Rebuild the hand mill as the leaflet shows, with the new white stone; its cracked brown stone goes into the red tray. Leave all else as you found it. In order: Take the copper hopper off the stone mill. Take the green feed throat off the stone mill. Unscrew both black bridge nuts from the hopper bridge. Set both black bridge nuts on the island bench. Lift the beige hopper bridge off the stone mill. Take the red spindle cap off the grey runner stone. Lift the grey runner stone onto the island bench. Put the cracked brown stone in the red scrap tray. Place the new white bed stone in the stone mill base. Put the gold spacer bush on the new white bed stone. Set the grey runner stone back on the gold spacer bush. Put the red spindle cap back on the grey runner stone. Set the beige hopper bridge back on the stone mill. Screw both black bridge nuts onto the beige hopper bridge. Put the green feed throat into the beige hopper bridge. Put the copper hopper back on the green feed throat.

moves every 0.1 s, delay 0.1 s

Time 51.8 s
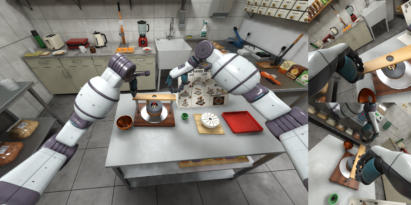C545 R530604387500600500401500512020t522537653i534578655m509577654e620584305 L465608382500600500514500401019t521464653i534424655m509425654e397618298 E501544

R515513477500517501500 L493530456500518500500t502484496i498510497m500507497
R515515478500518501500 L493532457499518499500
R515515478500518500500 L493532457499517499500
R515515477500518500500 L493531457499517499500m499507497
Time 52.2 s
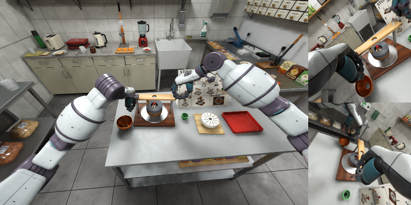C545 R537609377500600500408500539020t522537653i534578655m509577654e633587292 L462620363500600500487500401019t522464653i534424655m509425654e382624279 E501544

R515516476499517500500 L493532456499518500500
R515515477500517500500 L493532456500518500500
R515515478500518500500 L493535459499516499500
R515516477500518500500 L494539464499514499500
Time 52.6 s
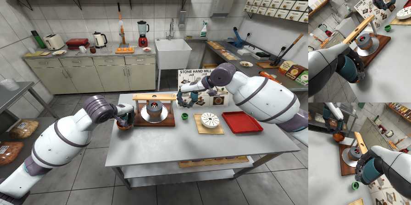C545 R543616367500600500421500562020t522537653i534578655m509577654e643587278 L459634344499600501462500408019t522464653i534424655m508425654e367624258 E501544

R515516477500517500500 L496545475499511499500
R515516477500517500500 L498549487
R514523480500516499500 L499546495500502500500t501490497i499507497m500504498
R512535483500514499500e509501476 L500537498t501488497i499508497m500505498
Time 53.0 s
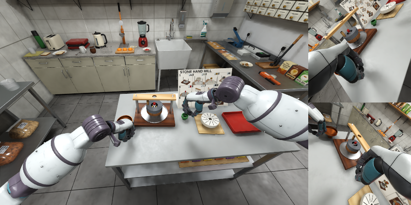C544 R550623357500600500440500580020t522537653i534578655m509577654e651586265 L458654335500600500450500413019t522464653i534424655m508425654e360623241 E501544

R508545489499509500500 L500527500t501486496i499509497m500506497
R504550495 L500519501t501487497i499508498m500505498
R500552499500501500500 L500511500t501489497i498507498m500504498
R500551500
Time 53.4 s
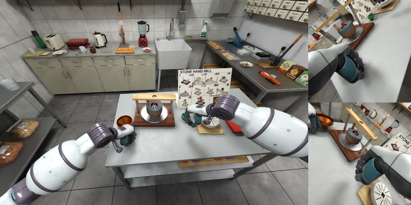C544 R553642353500600499450501586020t522537653i534578655m509577654e653589256 L458664335500600500450500414019t521464653i534425654m509425653e361625236 E501544

R500545499 Lt501488497
R500535500 Lt502486497i499508498m500506498
R500524500 Lt502484496i499509497
R500517500 Lm500507497
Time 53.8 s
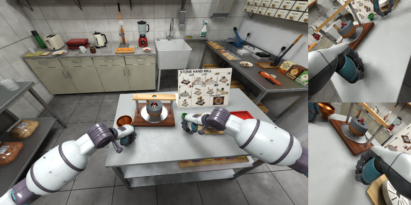C545 R553660353500600499450501587020t522537653i534578655m509577654e650597253 L458664335500600500450500414019t521464652i534425655m509425654e361625236 E501544

R500510500t502518495i498491497m499492498 Lt502484496
L500502500
hold
hold
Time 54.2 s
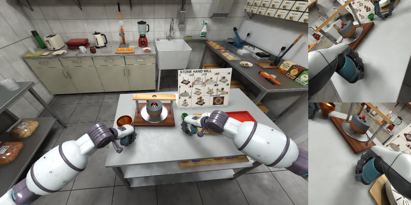C544 R553663354500600500450500587019t522537653i534578655m508577655e649598253 L458664335500600500450500414018t521464652i534425654m509425653e361625236 E501544

hold
Rt501513497i499493498m500495498 Lt502489497i498507498m500505498
R500501500t500504499i500498499m500498499 L500501501t500497499i500502499m500501499
Rt500499500i500501500m500501500 Lt500501500i500499500m500499500
hold
Rt500499500i500501500m500501500 Lt500501500i500499500m500499500
Ri500501500m500501500 Li500499500m500499500
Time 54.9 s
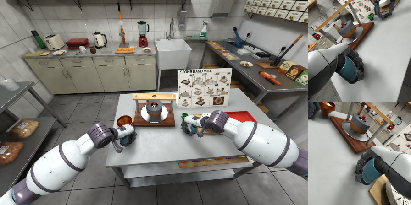C545 R553663353500600500450500587023t522536653i534579655m508578655e649598252 L458664335500600500450500414021t521465652i534424654m509424654e361625236 E501544

Rt500497500i500503500m500504500 L499501500t500503500i500496500m500496500
R500499501t500493500i500507500m500509500 L499499500t500506500i500491500m500492500
R499492501t500492500i499508500m500510500 L500488500t501507500i499489500m500491500
R499483500t500496500i500504500m501505500 L501475501t501505501i499493500m500495501
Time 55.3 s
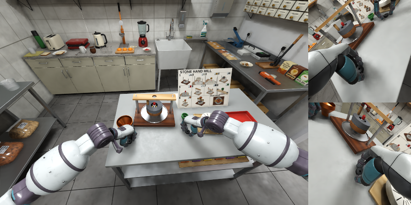C545 R553663353500600500450500587033t522531653i534584655m508585655e649598252 L458664335500600500450500414032t521470652i534417654m509417654e361625236 E501544

R500481500t499500500m501500500 L504461504500498500500t500500501i499499501m500499501
R501486500t500502500i500499500 L509454507499496500500t500502501i500498501m500497501
R501492500i500499500 L517453513499494500500t500505500i500494500m500493500
L524455519500491500500t500509500i500491500m500490500
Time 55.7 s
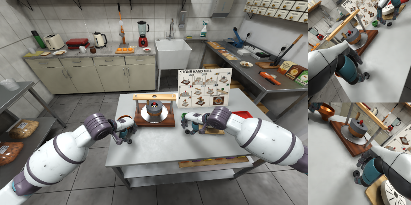C544 R553656353500600500450500587037t521530653i534587655m509587655e651596253 L461646337500600500453500411040t521473653i534412655m509413655e362624244 E501544

L528456522500490500500t500511500i500490500m500489500
L528457524499490501500t500511500i500489500m500489500
L528460527500490501500t500509500i500491500m500491500
L527463531500490500500
